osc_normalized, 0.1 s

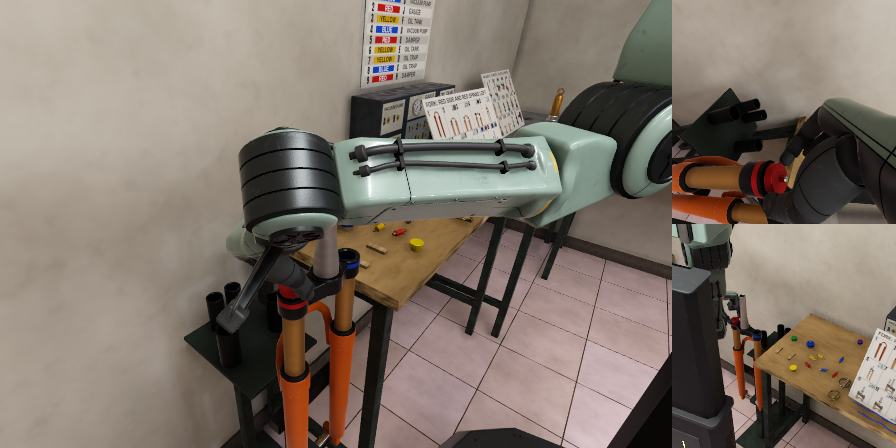R 519 206 306, -16 -48 -86, 95 -30 -1, 24, tips 19 27 149, 20 85 150, 8 54 76, -13 51 68. Base. Camera 300 551 622, 35 -80 -48, -91 -42 3

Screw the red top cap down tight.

[-0.003, -0.001, 0.001, 0.004, -0.002, 0.247, 0.57, 0.000, 0.000, 0.000, 0.000, 0.000, 0.000, 0.000, 0.002, 0.012, 0.000, 0.001, 0.009, 0.000, 0.000, 0.000]
